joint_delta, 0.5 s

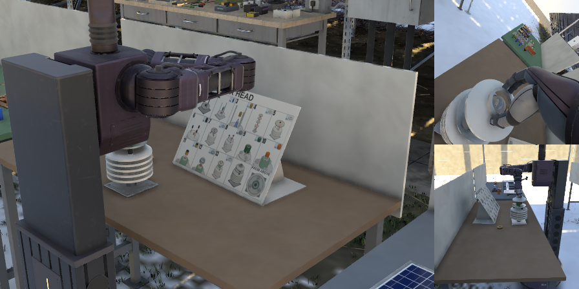R joints 86 -3 -90 118 64 -59 36, 259 225 228, 2 4 -100, -1 100 4, 49, tips 13 5 105, 20 67 105, 5 67 105, -8 35 47, -18 35 43. Torso joints 758. Base. Camera -744 -1152 791, 66 66 -36, 70 -71 -1

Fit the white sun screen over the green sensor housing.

R479504479496474510497485t500512499i499494499m500494499r500499501l500500500 B500500500
